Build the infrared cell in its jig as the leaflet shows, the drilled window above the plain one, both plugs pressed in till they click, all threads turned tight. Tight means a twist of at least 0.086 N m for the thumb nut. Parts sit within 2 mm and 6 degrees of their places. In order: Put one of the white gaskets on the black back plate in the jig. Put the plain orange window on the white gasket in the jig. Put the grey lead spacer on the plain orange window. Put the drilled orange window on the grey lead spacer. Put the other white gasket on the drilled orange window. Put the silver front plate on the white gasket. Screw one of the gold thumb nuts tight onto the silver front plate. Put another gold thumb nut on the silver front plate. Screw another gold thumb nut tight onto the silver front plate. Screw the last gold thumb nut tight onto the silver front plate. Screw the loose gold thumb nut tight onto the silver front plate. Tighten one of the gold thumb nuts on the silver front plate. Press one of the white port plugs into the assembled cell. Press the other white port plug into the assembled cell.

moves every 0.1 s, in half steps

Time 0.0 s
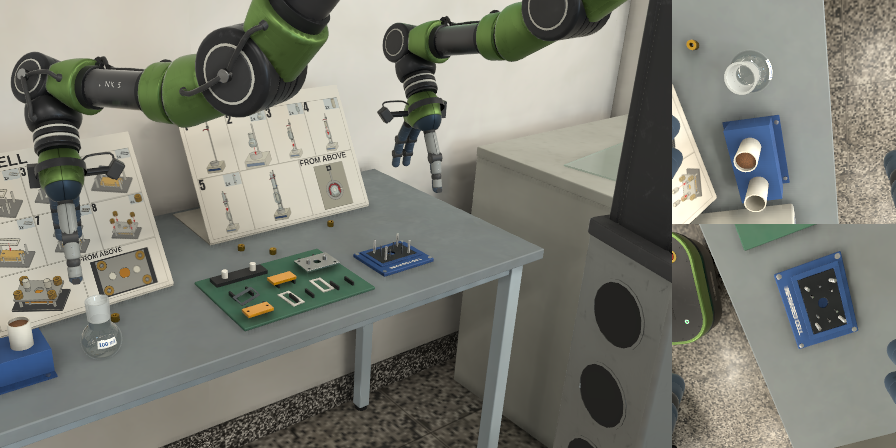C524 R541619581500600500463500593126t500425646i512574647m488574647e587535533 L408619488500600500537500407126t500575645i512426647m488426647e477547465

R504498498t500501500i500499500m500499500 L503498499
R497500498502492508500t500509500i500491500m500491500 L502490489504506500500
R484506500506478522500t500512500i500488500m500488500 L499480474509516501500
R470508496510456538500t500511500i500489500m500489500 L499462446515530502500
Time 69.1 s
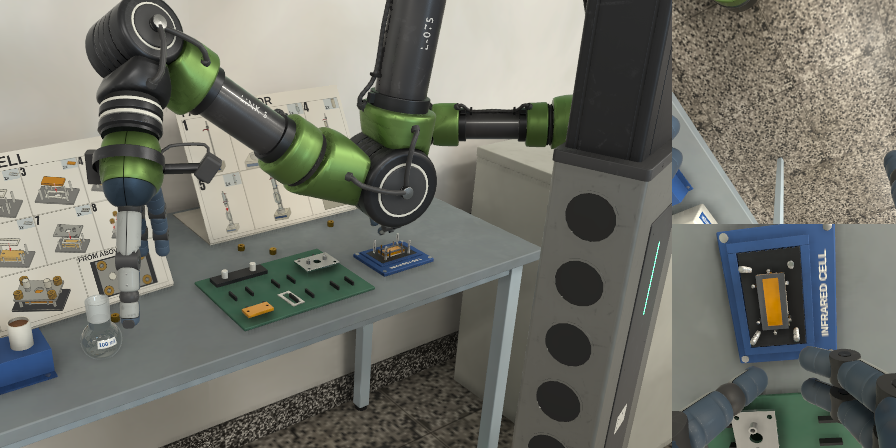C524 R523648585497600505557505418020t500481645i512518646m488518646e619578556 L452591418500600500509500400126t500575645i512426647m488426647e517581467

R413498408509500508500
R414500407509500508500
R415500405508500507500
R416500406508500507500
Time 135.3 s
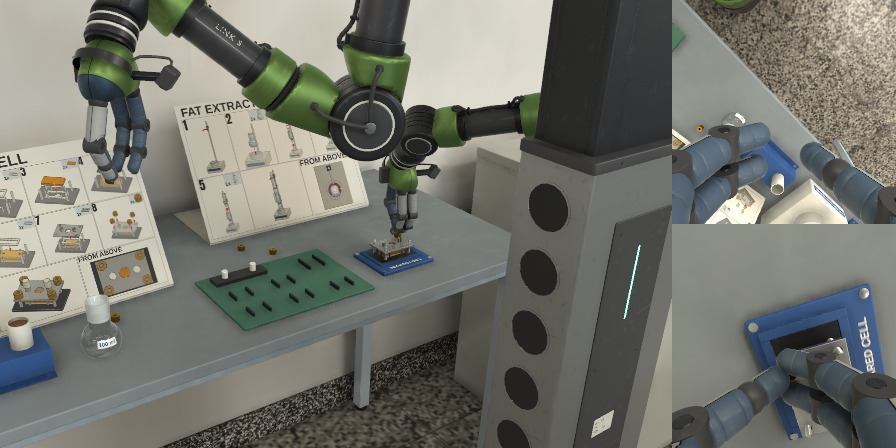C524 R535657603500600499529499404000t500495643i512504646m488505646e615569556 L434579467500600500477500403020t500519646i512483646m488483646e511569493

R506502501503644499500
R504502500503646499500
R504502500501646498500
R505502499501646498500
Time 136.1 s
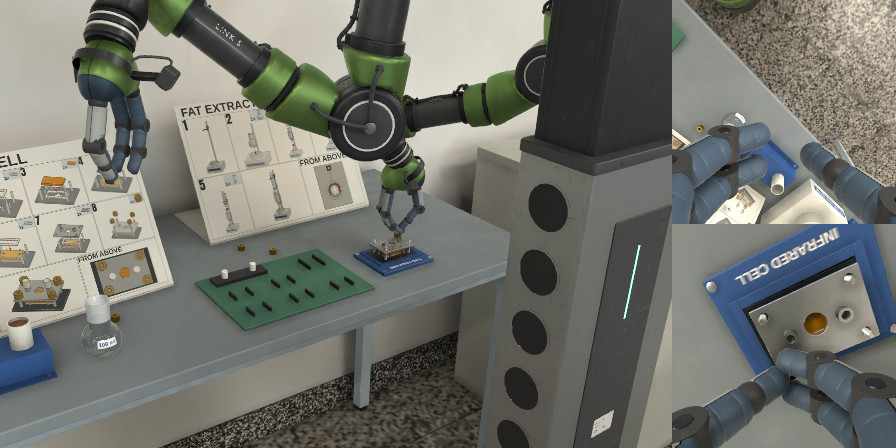C524 R536657603499600501403499474000t500495643i512504646m488505646e592567567 L434579467500600500477500403020t500519646i512483646m488483646e511569493

R503500495498644499500
R502500497498646499500
R500500496498646499500
R500500496497646501500
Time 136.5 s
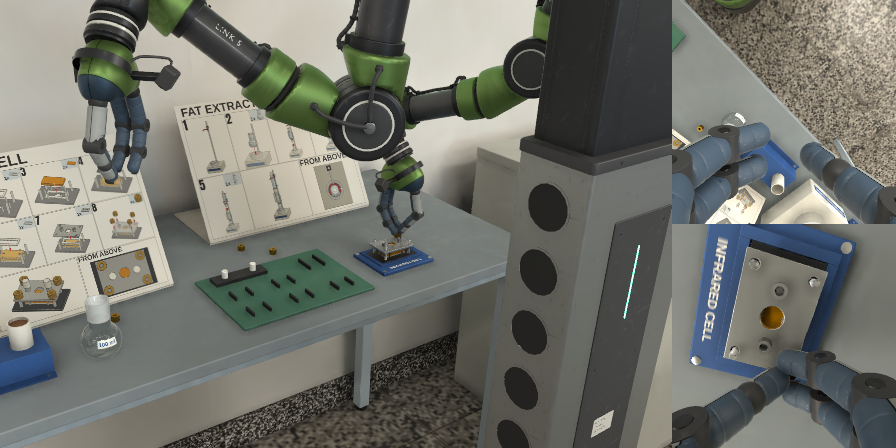C524 R536657602500600501423499564000t500495643i512504646m488505646e590566571 L434579467500600500477500403020t500519646i512483646m488483646e511569493

R499500497499646502500
R499500497499646502500
R498500499499646502500
R498502499499646502500
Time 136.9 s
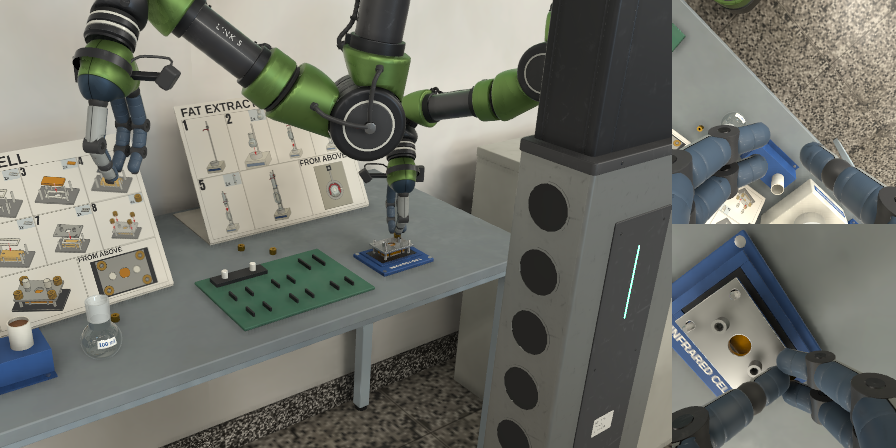C524 R535657602501600501498499600000t500495643i512504646m488505646e597567569 L434579467500600500477500403020t500519646i512483646m488483646e511569493

R498500499499646502500
R500500500499646502500
R499500502501646503500
R501502503501646503500
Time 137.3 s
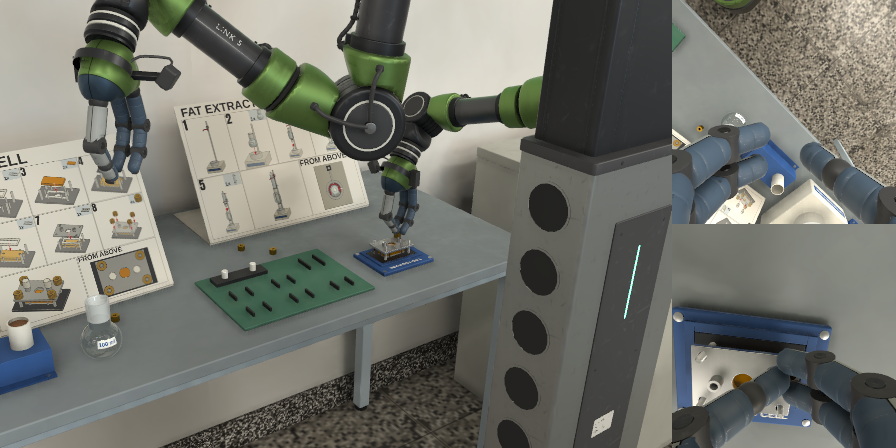C524 R535657602502600500575499566000t500495643i512504646m488505646e608569561 L434579467500600500477500403020t500519646i512483646m488483646e511569493

R501500503501644503500
R501500503502630504500
R502500501502612504500
R502500501503598502500
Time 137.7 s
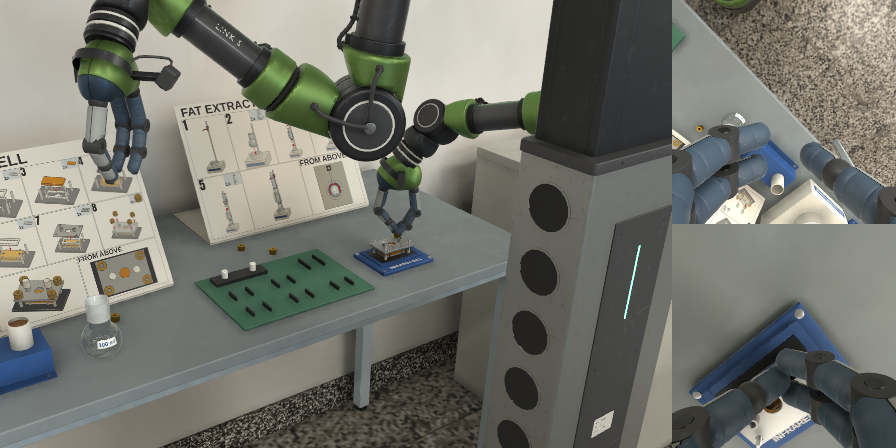C524 R535657602502600500600498502000t500495643i512504646m488505645e616569554 L434579467500600500477500403020t500519646i512483646m488483646e511569493

R502500501501574503500
R499500502501544503500
hold
R500500500502504501500
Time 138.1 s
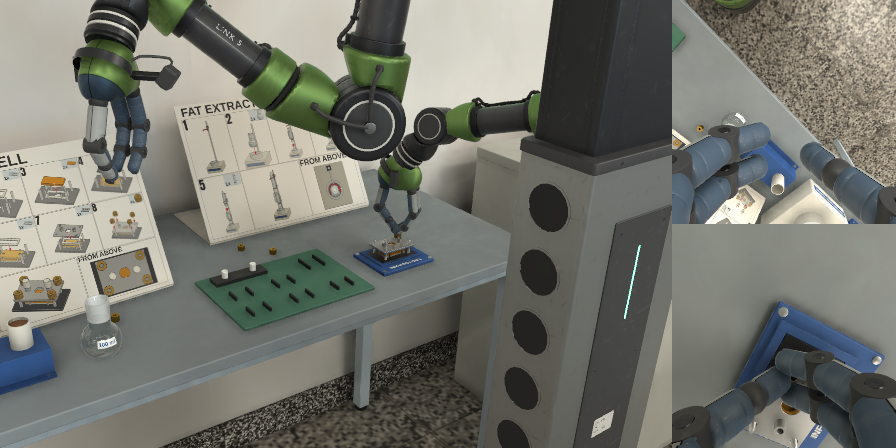C524 R535657603500600499593500462000t500495643i512504645m488504645e619569553 L434579467500600500477500403020t500519646i512483646m488483646e511569493

Rt500502499m500497499
Rt500503499
L501502503500502500500
R503498499t500499500i500501499m500501500 L495516516500506500500
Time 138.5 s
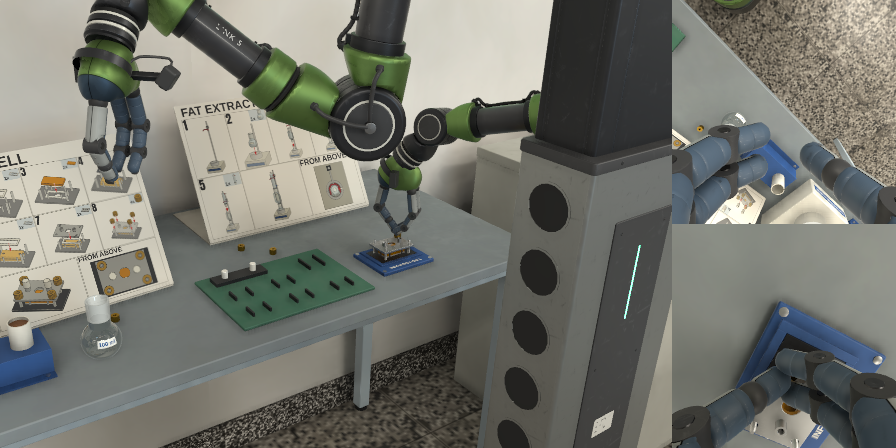C524 R535657603500600500592500462000t500496643i512504646m488504645e619569553 L434579467500600500477500403020t500519646i512483646m488483646e511569493

R503494499t500493502i500507501m500506501 L488534532500512500500
R503488499t500489502i500511501m500510501 L479558555500518500500
R504480500t500492502i500509501m500508501 L469574572500520500500
R513466505500504500500t500491501i500510501m500510501 L464586583500520500500
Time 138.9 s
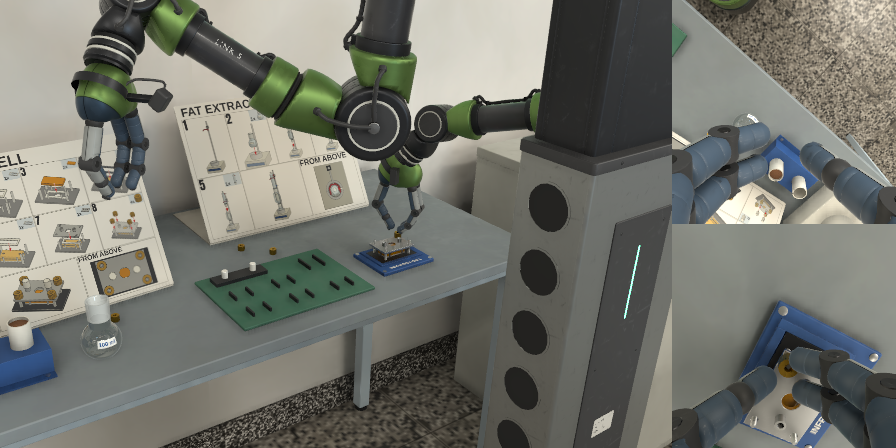C524 R535656603500600500593500462008t500487645i512512646m488512646e619569553 L430588476500600500468500405020t500519646i512483646m488483646e513569494

R526452515500508500500 L462590587502518501500
R555444533500512500500i500504500m500504500 L463592590502518501500
R582444549500514500500 L463592590501518503500
R604452560500516500500 L463592590501520503500
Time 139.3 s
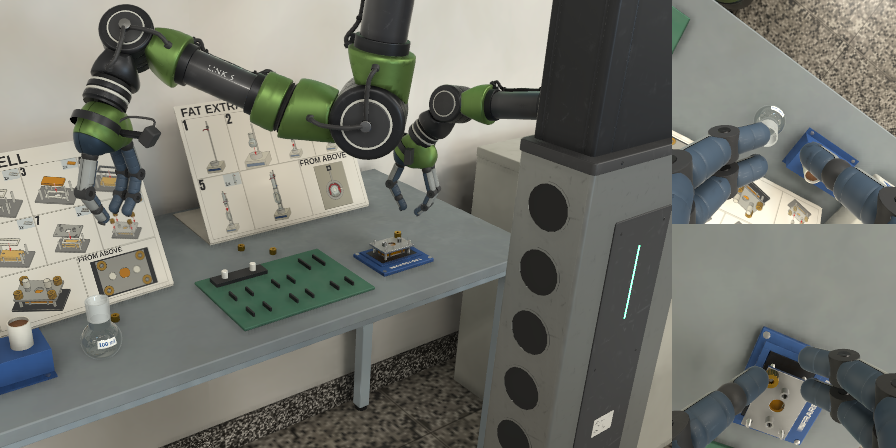C524 R545646609500600500590500455020t500481646i512518646m488518646e624568548 L422606493501600499457500410020t500519646i512483646m488483646e513569496

R614462566501516498500 L462590587501520503500
R618468568501514498500 L461590589502520501500
R617470570501514498500 L461592589502518501500
R617470570501514498500 L459592588502518501500
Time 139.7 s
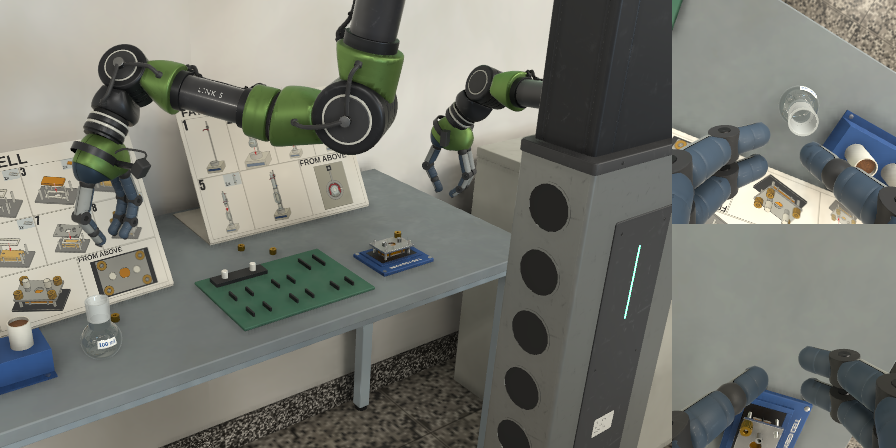C524 R564640621500600500585500448020t500481646i512518646m488518646e623567540 L416622508501600499447500415020t500519646i512483646m488483646e508568498

R612470569501514498500 L460594586502518501500
R596476557501512498500 L465598579502520501500
R574482544501512498500 L471608569502520501500
R546490525 L479616550501520503500
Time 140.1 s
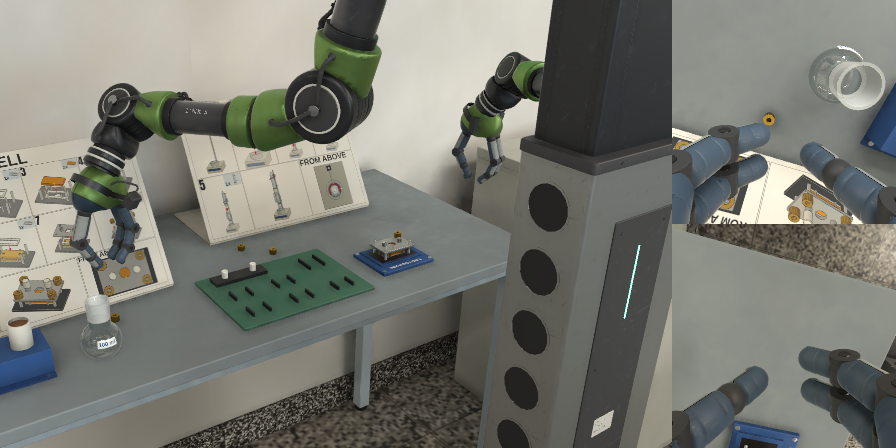C524 R578636629500600500582500442020t500481646i512518646m488518646e618567537 L410637520501600499438500421020t500519646i512483646m488483646e499566503

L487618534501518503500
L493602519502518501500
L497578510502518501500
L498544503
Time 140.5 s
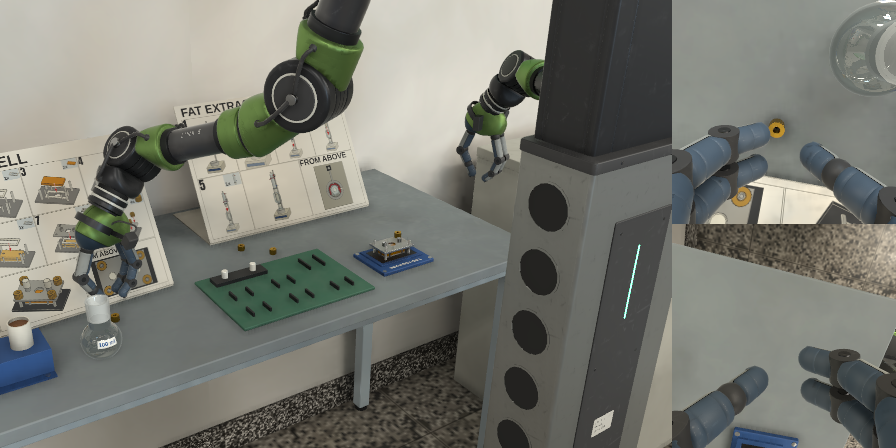C524 R581636631500600500581500441020t500481646i512518646m488518646e617567538 L408657525501600499429500429020t500519646i512483646m488483646e492564507

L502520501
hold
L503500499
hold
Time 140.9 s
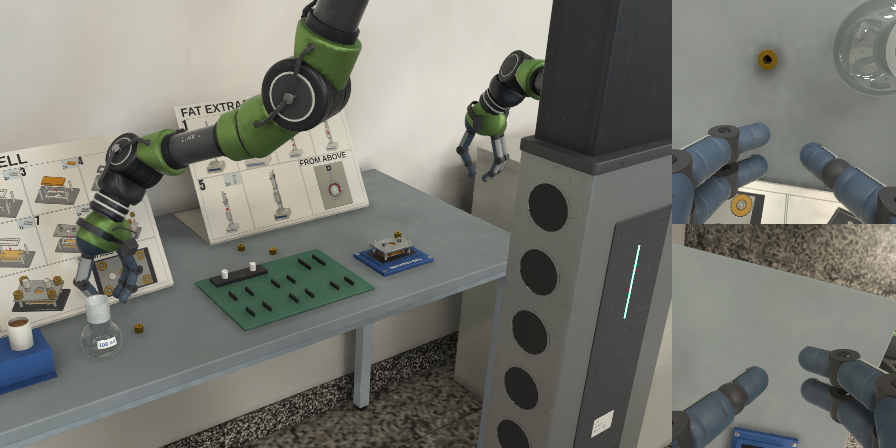C524 R581636631500600500581500441020t500481646i512518646m488518646e617567538 L408658526500600500428500430020t500519646i512483646m488483646e491564507

hold
L501494498t500501500i500499501m500499501
L501482498t500509500i500490501m500490501
L501462498t500517500i500482500m500482500
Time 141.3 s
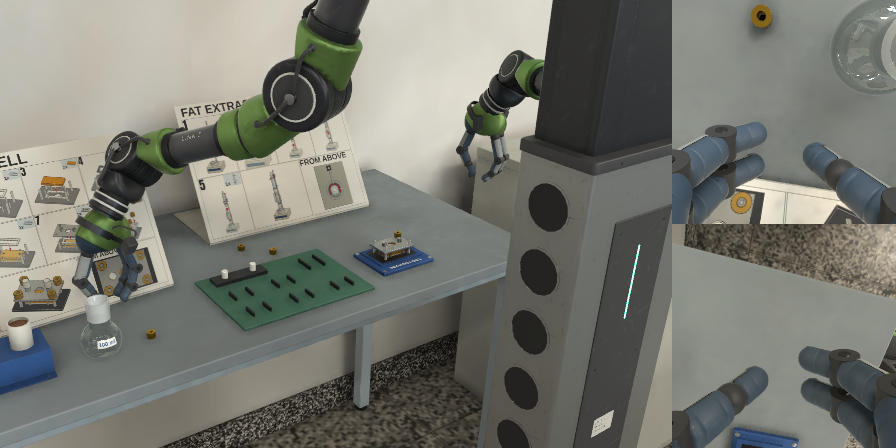C524 R581636631501600500581500441020t500481646i512518646m488518646e617567538 L408657525500600500428500430029t500524646i512478647m488478647e492564507

L500436500502500501500t500518500i500482500m500482500
L500418500
L501420498
L501434498
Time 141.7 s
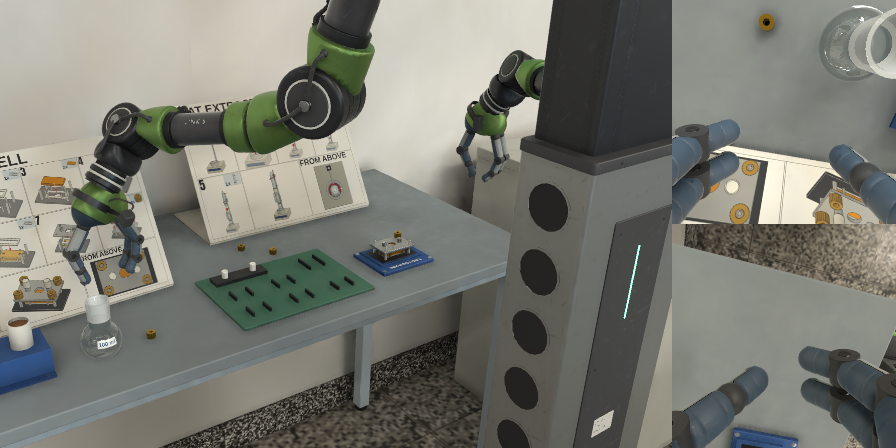C524 R581636631500600500581500441020t500481646i512518646m488518646e617567538 L407646526499600500428500430058t500538646i512463647m488463647e497565505

L501460498
hold
hold
hold
hold
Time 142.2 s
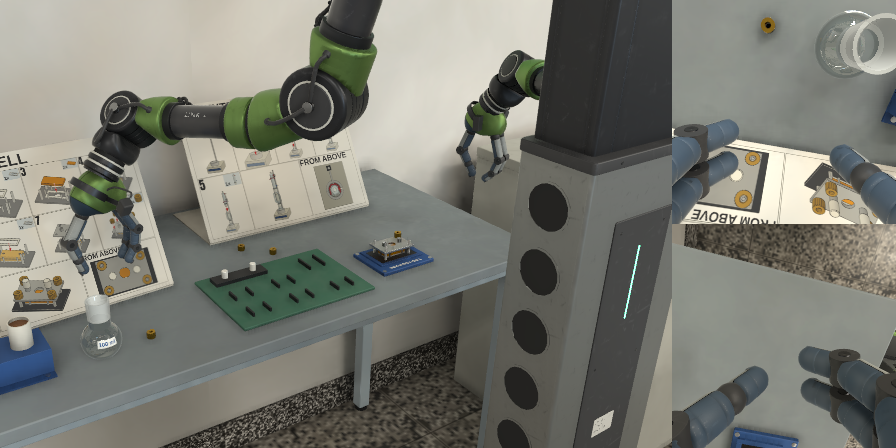C524 R581636631500600500581500441020t500481646i512518646m488518646e617567538 L407641525500600500428500430059t500539646i512463647m488463647e498566505

R503498499
hold
hold
L500498500
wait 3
L508500495500490500500t500496500i500504500m500504500
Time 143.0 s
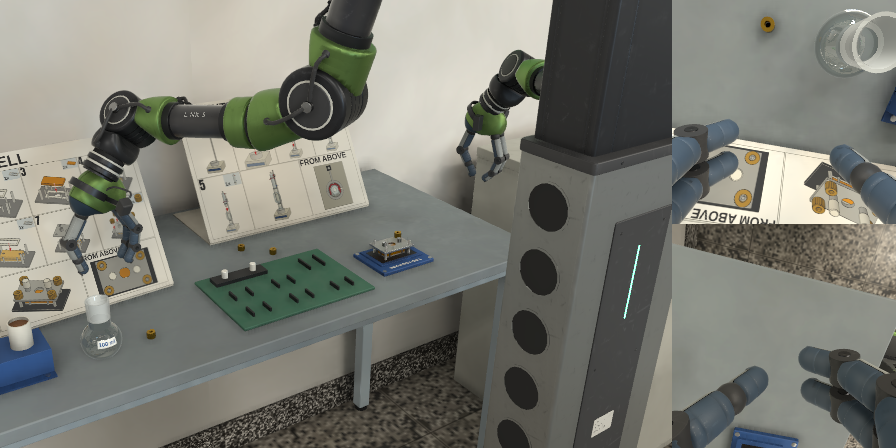C524 R581636631500600500581500441020t500481646i512518646m488518646e617567538 L407641526500600500428500430059t500539646i512463647m488463647e497566505

L517500491500480500500t500488500i500512500m500512500
L529500487500462500500t500488500i500512500m500512500
L538502483500446500500t500487500i500513500m500513500
L546502478500434500500t500497499i500503499m500503499
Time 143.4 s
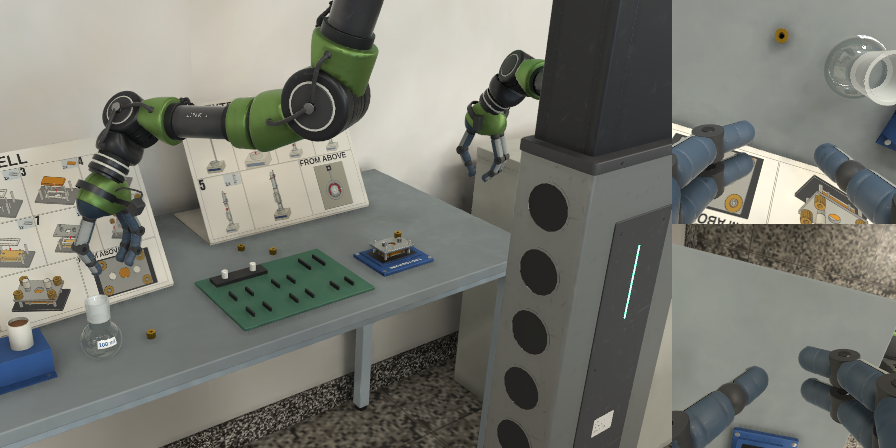C524 R581636631500600500581500441020t500481646i512518646m488518646e617567538 L410641524500600500439500421039t500528646i512473647m488473647e498566504

L551504477500426500500t500489497i500509498m500509498
L554502476500424500500t500496500i500503500m500503500
L554504476498422499500t500490497i500508498m500508498
L552504475499424497500t500500501i500501501m500501501
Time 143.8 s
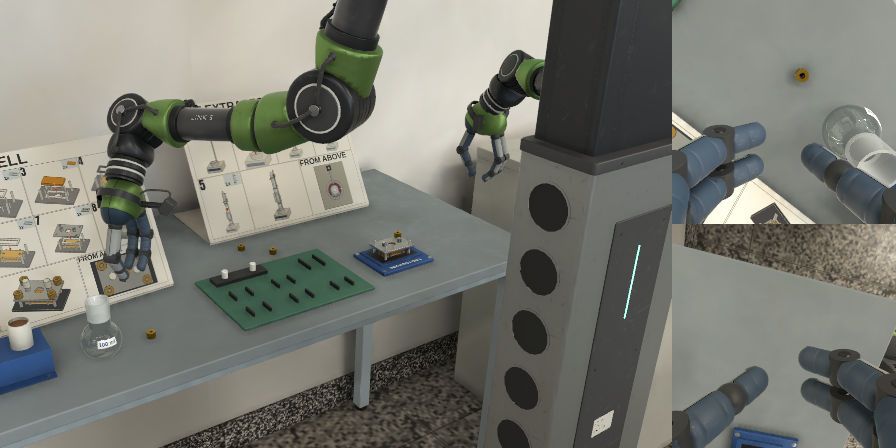C524 R581636631500600500581500441020t500481646i512518646m488518646e617567538 L420642520499600501484500401021t500519645i512481646m488481646e500567504

L550506474499424497500t500496499i500504499m500504499
L545518476501432498500t500490497i500508498m500508498
L537534478500442500500t500499500i500501500m500501500
L520554482500462500500t500504502i500498501m500498501
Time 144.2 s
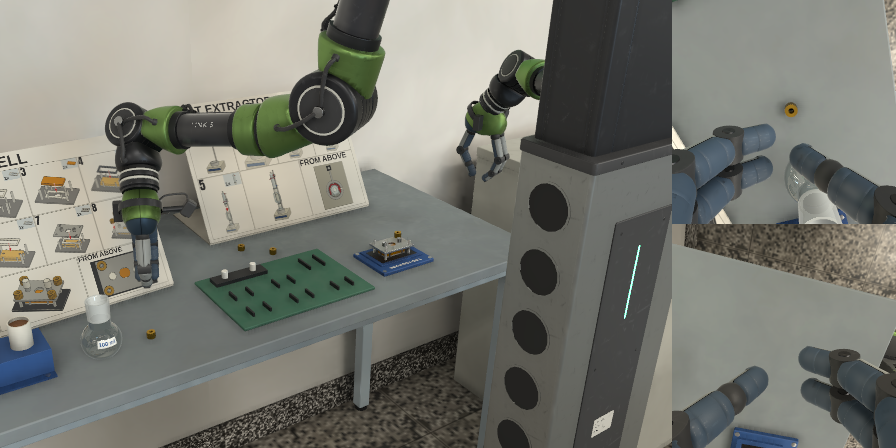C524 R581636631500600500581500441020t500481646i512518646m488518646e617567538 L426644516499600500522501402009t500512643i512486645m488486645e501567502

L504566486500480500500
L494566490
L492558493
L496536495
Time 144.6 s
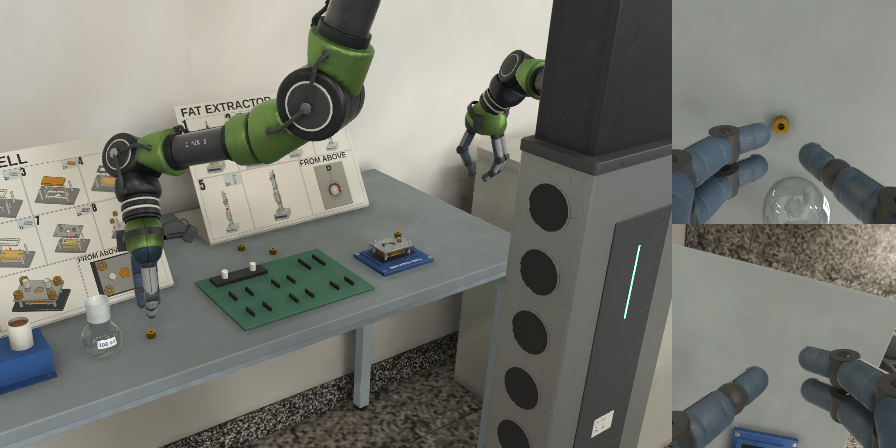C524 R581636631500600500581500441020t500481646i512518646m488518646e617567538 L427656514500600500534500406019t500518645i512483646m488483646e496565504

L499516497500500500500
hold
hold
hold
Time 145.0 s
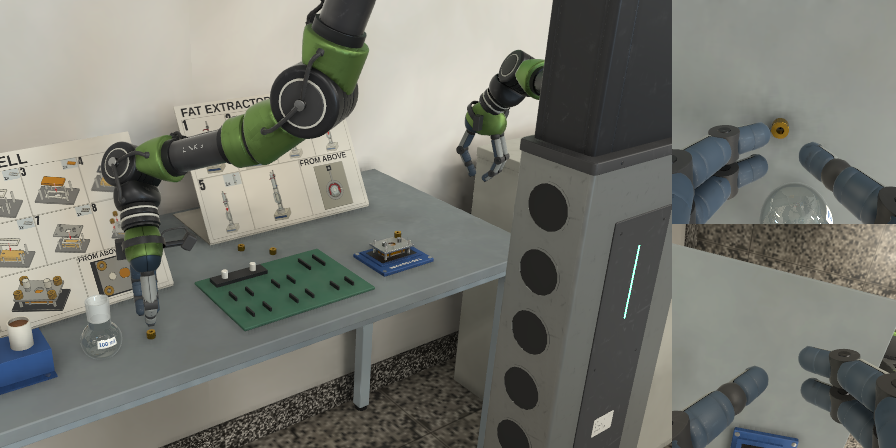C524 R581636631500600500581500441020t500481646i512518646m488518646e617567538 L427658514500600500534500406019t500519645i512483646m488483646e494565504

hold
L500514500t500499500
L500528500t500495498i500503499m500503499
L502536501t500499500i500500501m500500501
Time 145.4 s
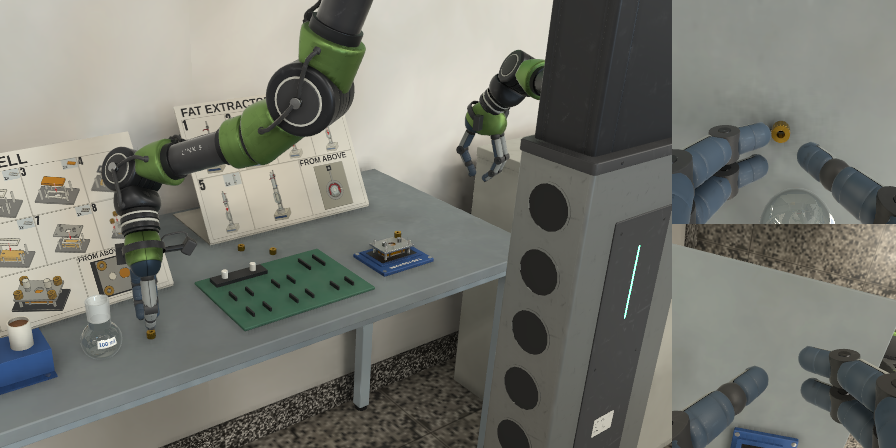C524 R581636631500600500581500441020t500481646i512518646m488518646e617567538 L427661514500600500534500406016t500516645i512484646m488484646e493564505

L503534499t500497499i500502500m500502500
L503528499t500495498i500504499m500504499
L503520499t500500501i500501500m500501500
L503512499t500498499i500502499m500502499
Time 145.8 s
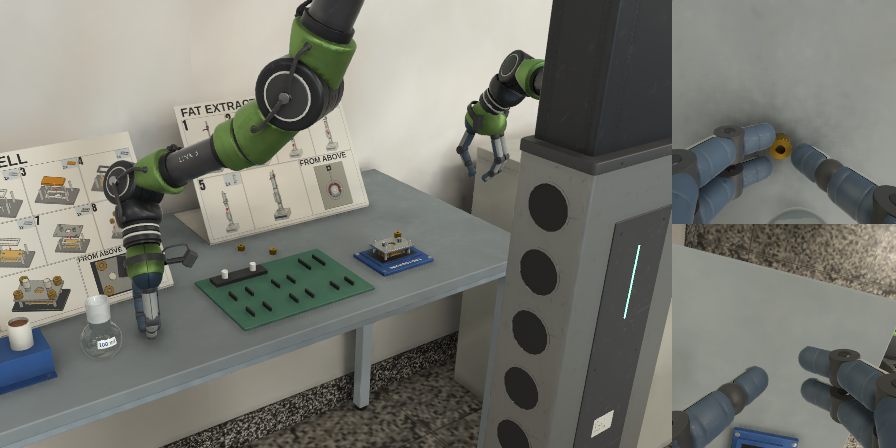C524 R581636631500600500581500441020t500481646i512518646m488518646e617567538 L427666514500600500534500406011t500514644i512486646m488486646e489563506

Lt500499502i500503501m500503501
L501500498500500500500
Lt500498501i500503501m500503501
Lt500496500i500505500m500505500
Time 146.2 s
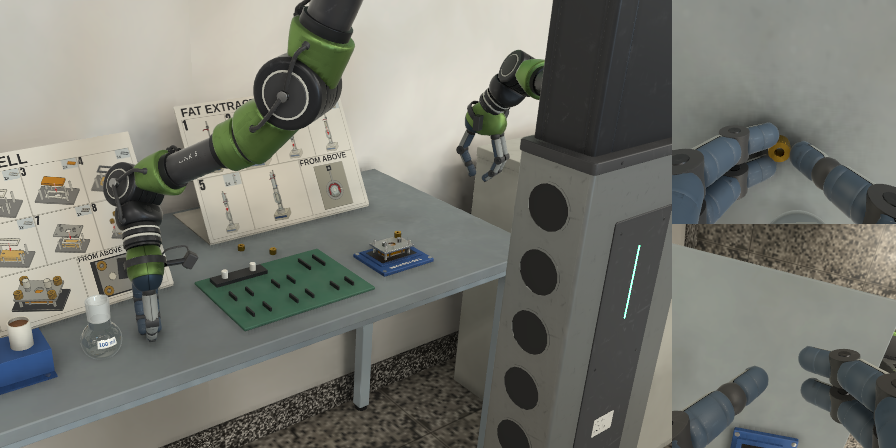C524 R581636631500600500581500441020t500481646i512518646m488518646e617567538 L427667514500600500534500406007t500512645i512488647m488488647e488563506

Lt500495500i500505500m500505500
Lt500501500i500501500m500506500
Lt500497499i500503499m500502499
Lt500494496i500505497m500504497
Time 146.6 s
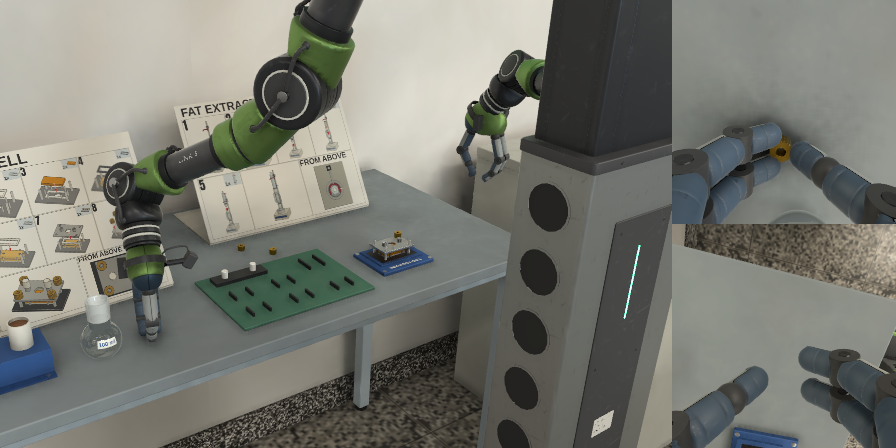C524 R581636631500600500581500441020t500481646i512518646m488518646e617567538 L427667514500600500534500406005t500512646i512490647m488491647e488563506

Lt500492497
Li500505498m500504498
hold
hold
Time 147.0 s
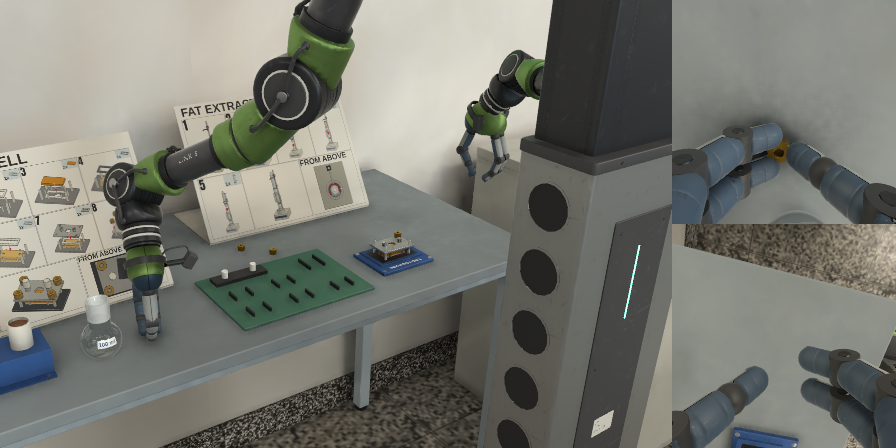C524 R581636631500600500581500441020t500481646i512518646m488518646e617567538 L427667514500600500534500406003t500510645i512490647m488490646e488563506

Lm500505498
hold
hold
L502490501
